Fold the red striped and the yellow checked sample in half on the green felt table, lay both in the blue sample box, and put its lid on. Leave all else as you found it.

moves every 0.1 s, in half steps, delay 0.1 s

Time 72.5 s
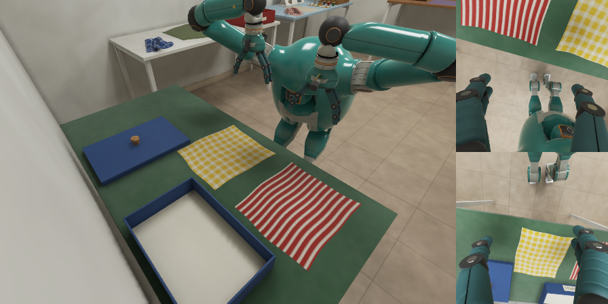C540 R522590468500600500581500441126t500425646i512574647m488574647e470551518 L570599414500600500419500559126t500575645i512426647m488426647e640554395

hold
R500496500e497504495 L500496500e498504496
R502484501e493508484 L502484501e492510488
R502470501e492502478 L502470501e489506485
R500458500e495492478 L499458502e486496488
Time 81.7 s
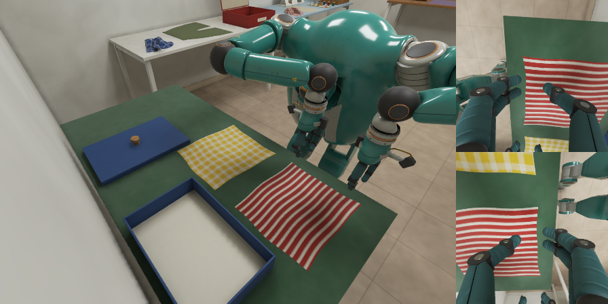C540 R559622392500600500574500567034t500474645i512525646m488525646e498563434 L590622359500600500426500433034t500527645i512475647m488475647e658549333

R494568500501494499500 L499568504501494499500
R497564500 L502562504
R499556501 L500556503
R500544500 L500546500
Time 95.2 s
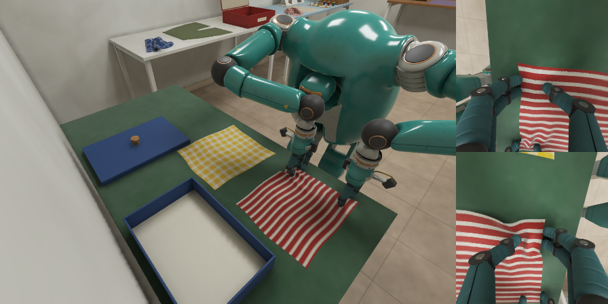C540 R557640390500600500570500572031t500475646i512524647m488522647e498574436 L588640359499600499430499428031t500525646i512477646m488477647e653560330

R496504496t500505500i500495500m500495500 L496506496t500495500i500505500
R496506496t500505500m500495500 L496506496t500495500i500505500m500506500
R496506496t500505500i500494500m500495500 L496506496t500495500i500505500m500506500
R496506496t500505500m500495500 L496506496t500495500i500505500m500506500
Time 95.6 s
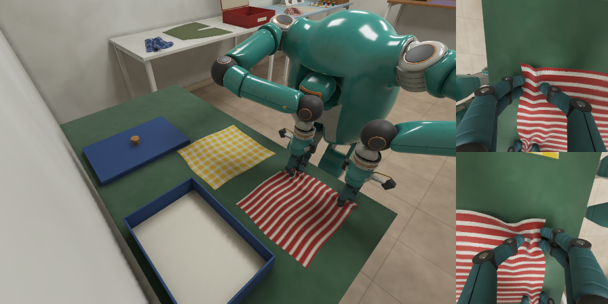C540 R556640389500600500570500571022t500480646i512521647m488517647e498574436 L587640358499600499430499428023t500521646i512482646m488478647e653561330

R496506496t500505500i500494500m500495500 L494506495t500494500i500505500m500507499
R494506495t500506500i500494500m500495500 L494506495t500494500i500505500m500508499
R494506495t500506500i500493500m500495500 L494506495t500494500i500505500m500508499
R494506495t500506500i500493499m500495500 L497506497t500495500i500505500m500506500
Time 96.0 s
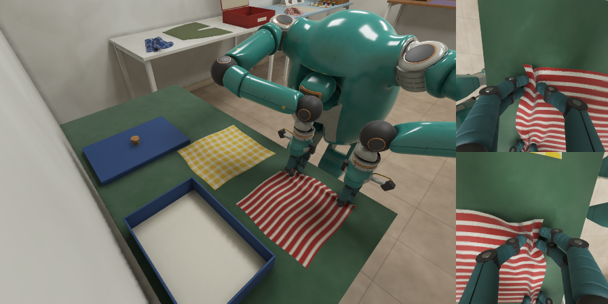C540 R555640389501600500570499572014t500484646i512519647m488512647e498574436 L586640357499600499430499428013t500515646i512488647m488482647e652561330

Rt500506500i500492499m500495500 L499506499t500495500i500505500m500505500
R494508495t500506500m500494500 L499506499t500499500i500505500m500505500
Rt500506499i500493499m500494499 Lt500501500i500505500m500506500
Rt500507499i500494499m500498499 Li500506500m500506500
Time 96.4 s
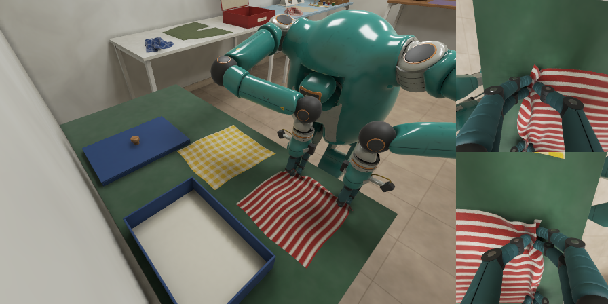C540 R554640388501600500570499572004t500490646i512513647m488508647e498574436 L586640357499600499430499428003t500511646i512492647m488489647e652561330

Rt500507499i500495500 Li500506500m500506500
Ri500495500 Li500506499m500506499
Rt500501499i500494500 Li500506499m500507499
R499506499t500506497i500495498m500494498 Lt500496499i500505498m500503499
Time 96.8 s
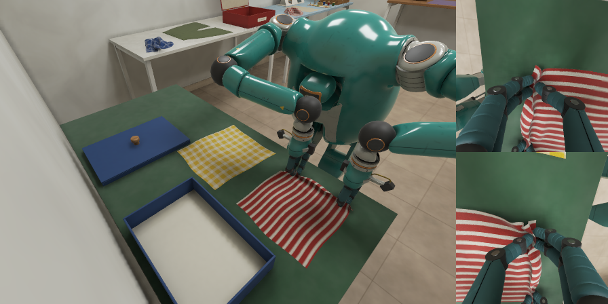C540 R554640388501600500570499572000t500494647i512510647m488509647e498574436 L586640357500600499430499428001t500513646i512495648m488495647e652561330

R499504499t500510495i500492497m500491497 L497502497t500491496i500508496m500505497
R497498497t500515493i500489495m500488495 L497498497t500486494i500512494m500508495
R494490495 L496488496i500511495
R491480492i500491496 L494476492m500508496
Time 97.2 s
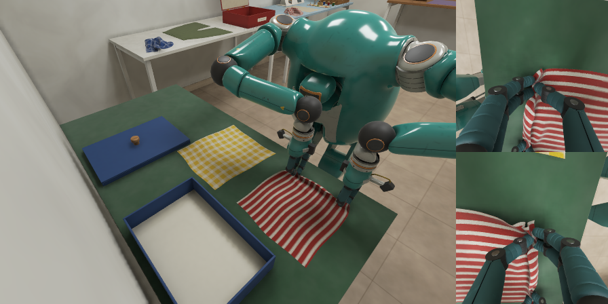C540 R554640388501600500570499572000t500494646i512509647m488508647e498574436 L586640357500600499430499428000t500512645i512496647m488497646e652561330

R487466488 L487466485
R479458481 L479458478
R472452471 L472454471e489476498
R470456470 L470456470
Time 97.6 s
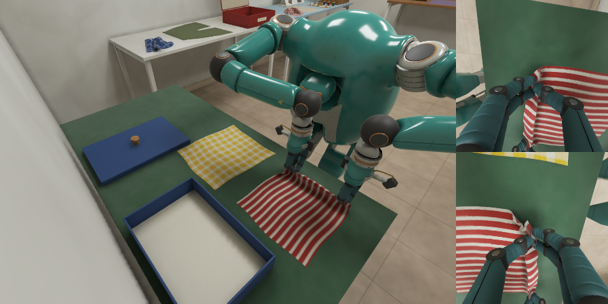C540 R551633385501600500570499572000t500495645i512508647m488507647e497570436 L583633354499600499430499428000t500510644i512498647m488498645e652558330

R482474481 L481474482
R494492495
L500500500
hold
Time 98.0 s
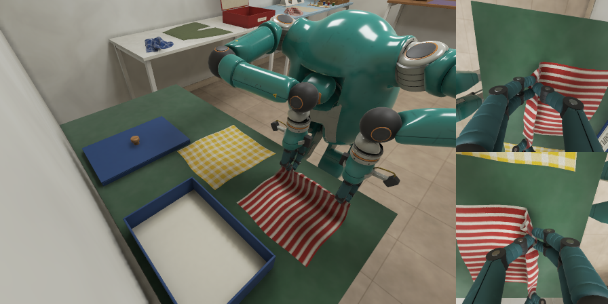C540 R547627381501600500570499572000t500495645i512508647m488507647e497567436 L579627350500600500430500428000t500510644i512498647m488498645e649555330

R499496499500502500500 L497496497500502500500
R487480493500506503500 L481480488500506500500
R471464487500510503500 L462464476499510499500
R455468469 L447468463499508499500
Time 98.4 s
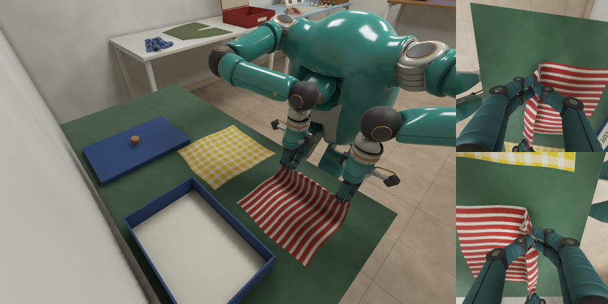C540 R546625380500600500571500570000t500495645i512508647m488507647e496566436 L577625349500600500429499430000t500510644i512498647m488498645e648555330

R441486454500504500500 L437484450
R438506446e507496493 L435506443501502499500
R440522444e512504490 L438524443500502500500
R443536447e518516487 L444538449
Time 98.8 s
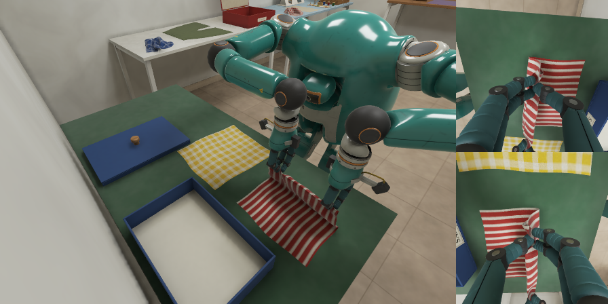C540 R535621372500600500574500567000t500495645i512508647m488507647e497563435 L565621339501600500426501432000t500510644i512498647m488498645e638557328

R448546453e519522485 L448546453
R454550458 L454548458
R460548463499500501500 L460546463
R465542467 L465540467
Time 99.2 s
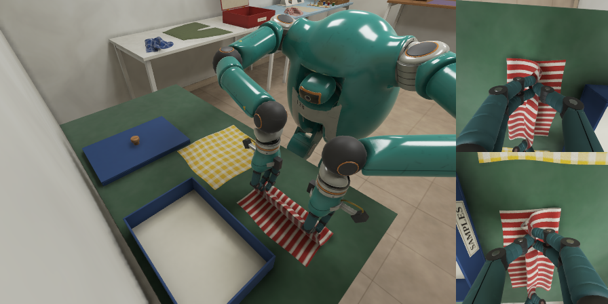C540 R524630361500600501574499567000t500495645i512508647m488507647e501567432 L554630329501600500426501433000t500510644i512498647m488498645e627564327

R472536474 L472536474
R485520486 L485520486
hold
L500500500
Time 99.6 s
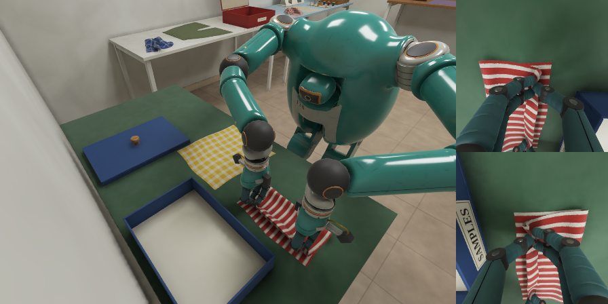C540 R518637356500600500574500567000t500495645i512508647m488507647e505571429 L548637323501600500426501433000t500510644i512498647m488498645e621568328

hold
hold
R499500499t500512494m500490495 Lt500490496i500509496m500506497
R499498499t500505496i500496497m500495497 L500498500t500495498i500502498m500500499
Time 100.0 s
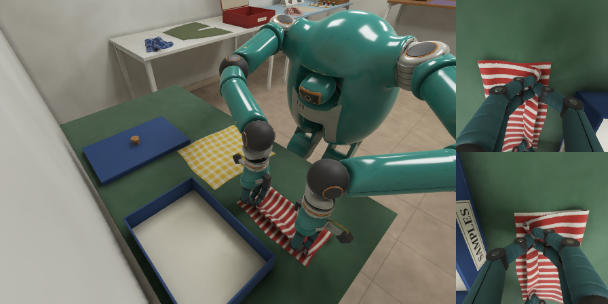C540 R518637356500600500574500567000t500495645i512508647m488507647e505571429 L548637323500600500426500433000t500510644i512498647m488498645e621568328

Rt500493499i500505499m500505499 Lt500504500i500491500m500491501
R500498500t500486500i500510500m500510500 L500498500t500509501i500485500m500485501
R500498500t500485501i500511501m500511500 L500498500t500511501i500484500m500484501
Rt500490501i500508501 Lt500507501i500490500m500490501
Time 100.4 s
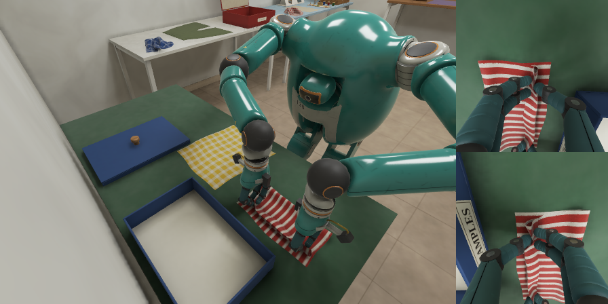C540 R517637356500600500574500567008t500487645i512513646m488513646e505571429 L548637323500600500426500433008t500514645i512489646m488489646e621568328

Ri500503500
Rm500501500
hold
R501498501 L500498500
R501480501499500501500 L501480501499500501500
R503462503496500504500 L503462506496500504500
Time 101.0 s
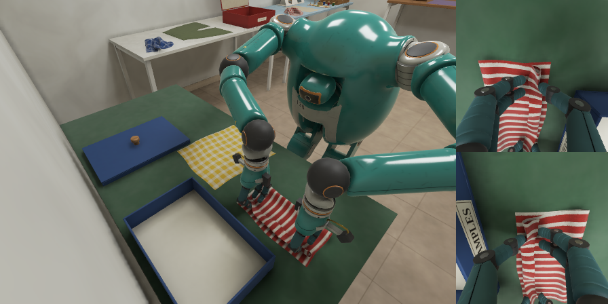C540 R517637356500600500574500567020t500481645i512518646m488518646e505571429 L548637323500600500426500433020t500519645i512482646m488482647e621568328

R512466511489500512500 L510466512489500512500
R521482519482500519500 L516482521482500519500
R525498523480502522500 L519498523478500524500e559484498
R524508522480502522500 L518508525481502523500
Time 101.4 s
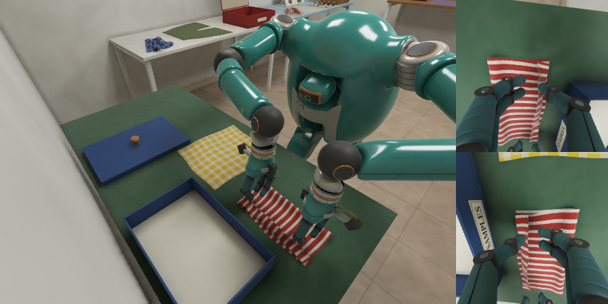C540 R520631358491599492573512567020t500480645i512518646m488518646e500567433 L549630325492599492427488433020t500519645i512482646m488482647e628564327

R518524516485500516500e489498509 L515524519487502518500
R510534509492500509500 L509534511492500512500
R503536503496500504500 L503536503
R500530500 L500530500
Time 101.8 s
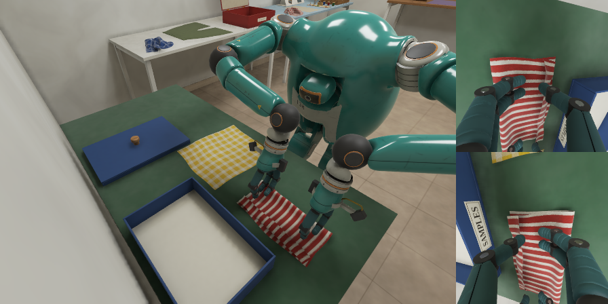C540 R523635361478596481571529564020t500480645i512518646m488518646e497567435 L552635329478596480429471436020t500519645i512482646m488482647e636565328

R500518500 L500518500
hold
hold
hold
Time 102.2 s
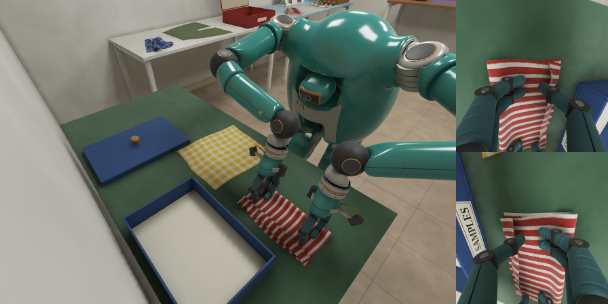C540 R523639361478596480571530564020t500480645i512518646m488518646e498569435 L552639329478596480429471436020t500519645i512482646m488482647e636567328

hold
R500502500t500493500i500509501m500509501 L500502500t500507500i500493500m500493500
R501504501i500510501m500510501 L501504501
R504504504i500511501m500511501 L504504504m500492500
R510504509i500511501m500510501 L509504508t500503500i500494501m500493500
R513506512i500510501m500510501 L512504511i500494501m500493501
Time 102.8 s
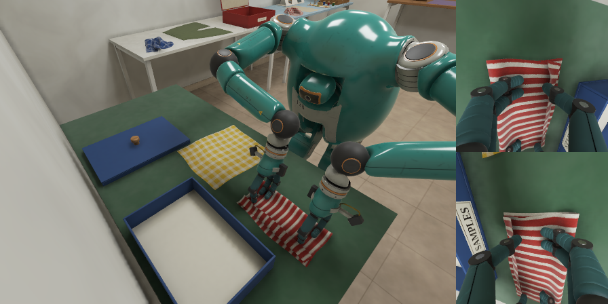C540 R523639362478595480571530564031t500474645i512522646m488522646e498569435 L552639329478595480429470436030t500526645i512479645m488479646e636567328

R513506512i500510501 L513504512i500493502m500492501
R513506512m500509501 L513504509i500492502
R512502511 L512500508m500493502
R509484508i500508502 L509482505i500492502m500493502
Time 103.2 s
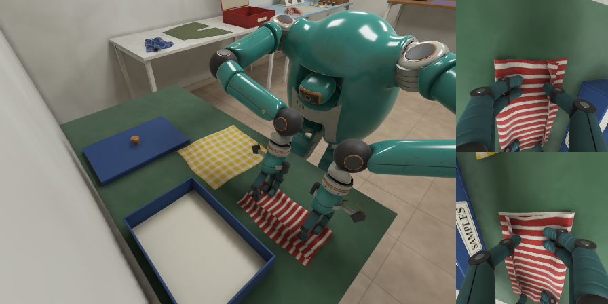C540 R525639363478595480571530564034t500474645i512525645m488525646e497569435 L554639331478595480429470436032t500527646i512477646m488476646e638566328

R502462507t500501500i500506502m500505502 L505460507
R495436517501500499500t500505499i500496500m500496500 L495434517i500498500m500499500
R490428537503500497500t500509497i500489498m500489498 L490426534503502497500i500503499m500503499e484464499
R484448567505502494500t500499500i500496499m500496499 L484450564504502493500i500504499m500504499
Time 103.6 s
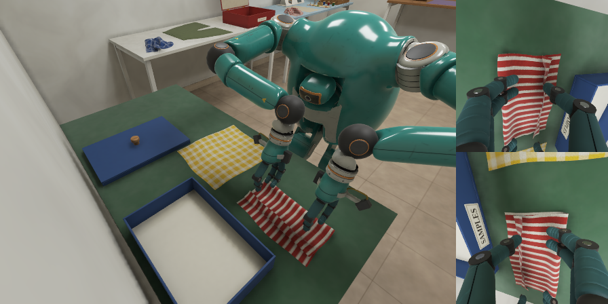C540 R526629367479596481571529564036t500476645i512530647m488529647e495565437 L555628334478596481429471436039t500527646i512471647m488470647e639563328

R477476590507502493500i500498500m500498500 L477478590505502491500
R473494603508502491500 L473494600508502491500m500502500
R475496604508504491500e448490580 L473496600508502491500
R476498606508504491500e454488583 L474498602507504490500
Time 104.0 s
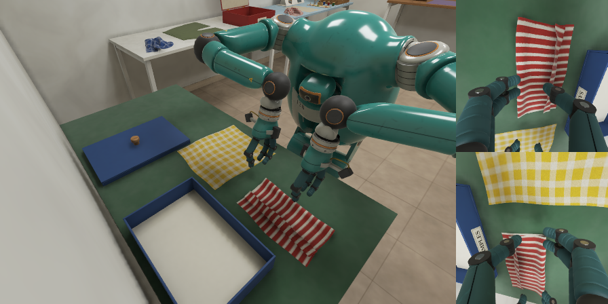C540 R522624384483597485573523564034t500475645i512526646m488525646e484560449 L551624351483597485427477436036t500527646i512474647m488474647e628562327

R476498603508502491500 L474496602507504490500
R475500604508502491500 L476498603508502491500
R473496603508502491500 L474496602507502493500
R475496604508502491500 L474498602507504493500e409506533
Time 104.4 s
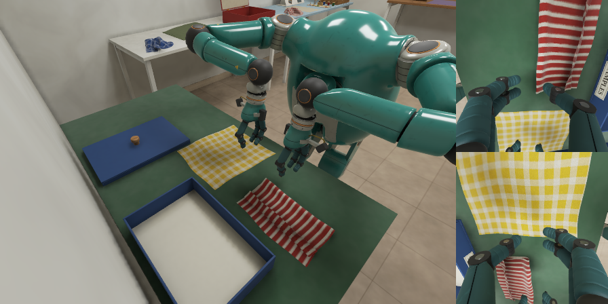C540 R516623410490599490576514563034t500474645i512526647m488525646e475558469 L545623376490599491424486437035t500527646i512474647m488474647e608565331

R476496603508504491500 L474498602508504491500
R475498604508504491500 L473498600508502491500
R476498603508502491500 L474498599508502491500
R476500600507502493500 L477502599507502493500
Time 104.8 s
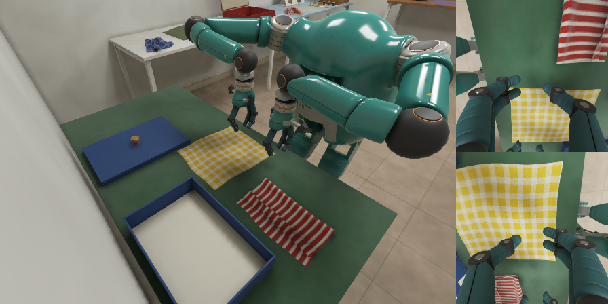C540 R511622432496600496578506562034t500474645i512526647m488525646e470556492 L539622398496600496422494438035t500527646i512474647m488474647e588567340

R477504596508502494500 L478504591505502494500
R484506564 L486506563
R493506531 L493506531
R498506514 L496506513
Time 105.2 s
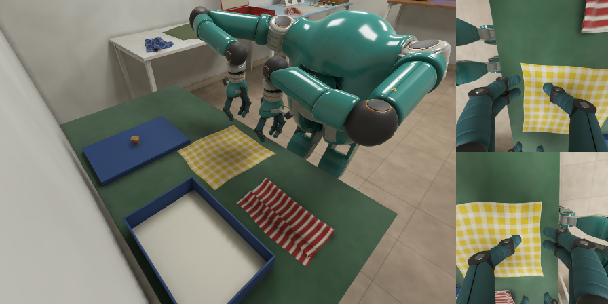C540 R507623449500600500579501561034t500474645i512526647m488525646e473552514 L535623414500600499421499439035t500527646i512474647m488474647e574569351

R499508510500498500500e502522515 L496506513
R499508510500496500500e501564517 L496506516
R496506516501500499500e504592528 L495508517
R492504517500504500500e510578531 L495506512
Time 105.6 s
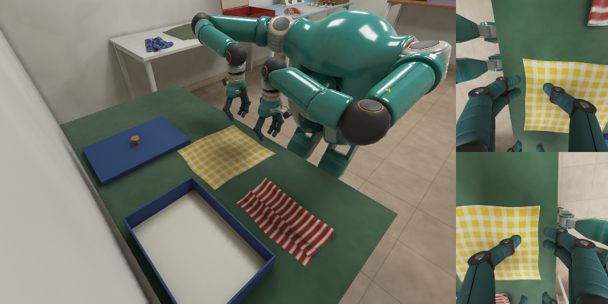C540 R507625452500600500578500563034t500474645i512526647m488525646e473558517 L534624417499600499421499439035t500527646i512474647m488474647e572570353

Re506538517 L499502504
R499500501
hold
hold
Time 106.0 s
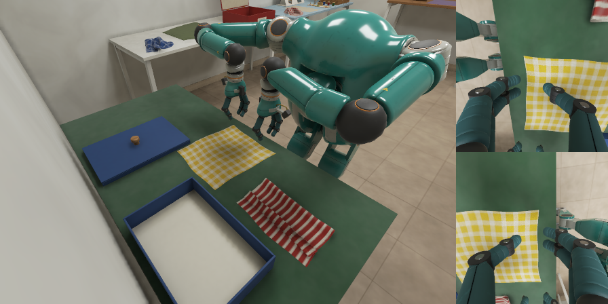C540 R506625454500600500579500562034t500474645i512526647m488525646e475568522 L534625418499600499421499439035t500527646i512474647m488474647e571570355

hold
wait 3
R501524499 L499522499501500499500
R500548497 L499546499
R498558496 L499558499
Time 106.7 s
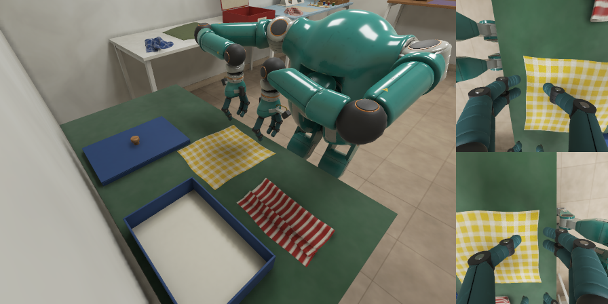C540 R506627454500600500579500562034t500474645i512526647m488525646e475569521 L534627418500600500421500439035t500527646i512474647m488474647e571571355

R497556497499500499500 L497556497
R497546497 L497546497
R499536499 L500534497
R500520497 L499518499
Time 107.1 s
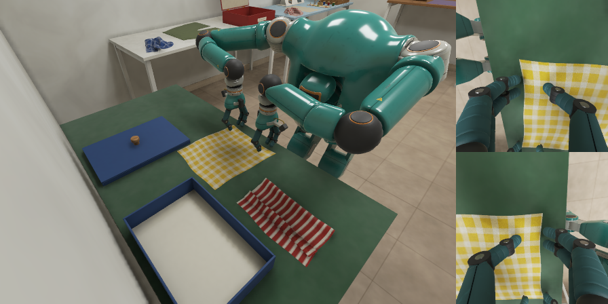C540 R506639453500600500579500562034t500474645i512526647m488525646e475576521 L533638418500600500421500439035t500527646i512474647m488474647e572578355

R500506500
L500504500
Rt500499500
Rt500503500i500496500m500496500 Lt500496500i500504500m500504500
R497504497501500499500t500504500 L499504499500500500500i500505500m500505500
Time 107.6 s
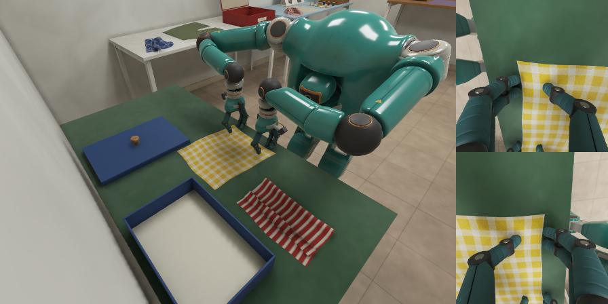C540 R506641453500600500579500562034t500474645i512526646m488525646e476577521 L533640418500600500421500438035t500526645i512474647m488474647e573579355

R494502495m500495500 L496504496i500505500m500505500
R494502495501500499500t500504500i500496500m500495500 L496504496500500500500t500495500i500505500m500505500
R496502496t500504500i500496500m500495500 L496504496t500495500i500505500m500505500
R496502496t500504500i500496500m500495500 L494504495t500495500m500505500
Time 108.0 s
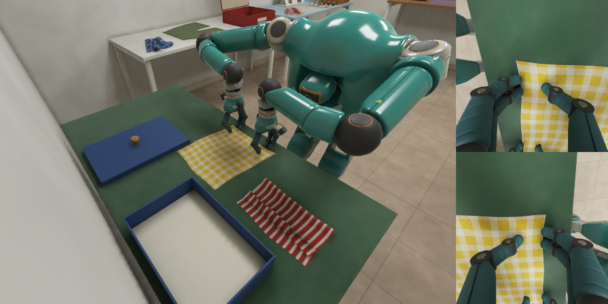C540 R505641452501600501579499562026t500478645i512522646m488521646e475577521 L533640417499600499421499438028t500523645i512476647m488479647e573579355

R496502496i500496500m500495500 L494506495t500495500i500506500m500505500
R496502496t500503501i500496500m500495500 L496506496t500495500i500506500m500505500
R496502496t500503501i500496500m500495500 L494506495t500495500m500505500
R494504495t500504501i500496500m500495500 L493506493t500494500i500507499m500505500
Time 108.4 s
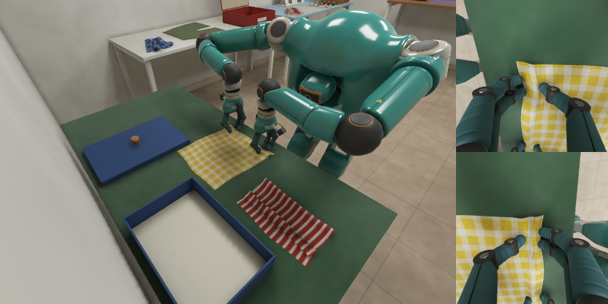C540 R504641452501600501579499562018t500482645i512518646m488517647e475578520 L532640417500600500421499438021t500519646i512477647m488485647e573578355

R496504496t500504500i500496500m500495500 L493506493t500494500i500508499m500505500
R496504496t500504500i500496500m500495500 L494506495t500494500m500505500
R496504496t500504500i500496500m500495500 L496506496t500495500i500506500m500506500
Rt500504500i500496500m500495500 Lt500495500i500506500m500506500
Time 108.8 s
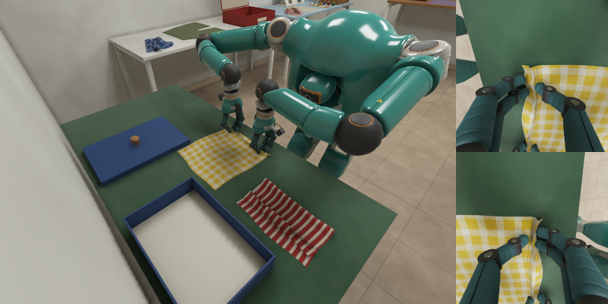C540 R503641451501600501579499562010t500486645i512514646m488512647e475578520 L531640416500600500421499438011t500514646i512482647m488489647e573578355

Rt500504500i500496500m500494499 Lt500500499i500506500m500506500
Rt500504500i500495500m500493499 Lt500500499i500507499m500507499
Rt500504500i500495500 Lt500501500i500508499m500507499
Rt500504500i500495500m500494500
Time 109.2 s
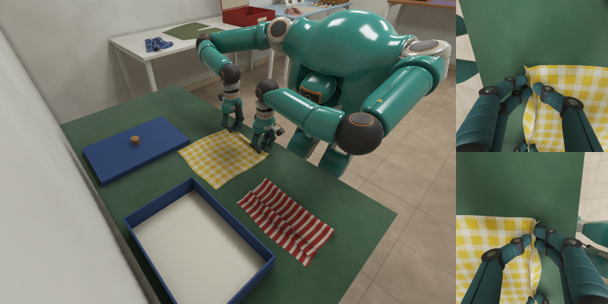C540 R503641451501600501579499562001t500491645i512509647m488509647e475578520 L531640416500600500421500438004t500511645i512485647m488495647e573578355

Rt500504500i500495500m500494500 Li500506499
Rt500505500i500494500 Li500506500
R499504499t500506500i500494500m500493499
R499502499t500504498i500496498m500495498 L497502494i500506500
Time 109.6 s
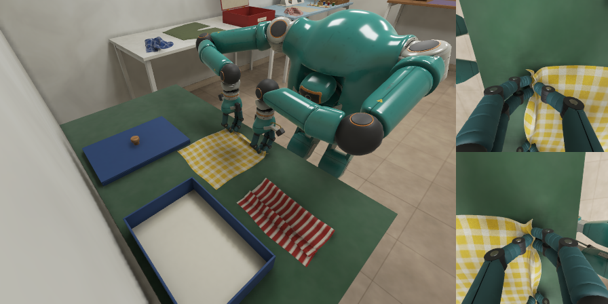C540 R503640451501600501579499562000t500492646i512506648m488507648e475578520 L531640416500600500421500439001t500512646i512492647m488496648e573578355

R499498499t500510495i500492496m500490496 L496498496t500499500i500502499m500503499
R496490496t500515493i500487494m500486494 L494490495t500494498i500506497m500506497
R493478493t500516493m500485494 L493478493t500489495i500509495m500509495
R485466489t500515493 L487466488t500487494i500510495m500511495
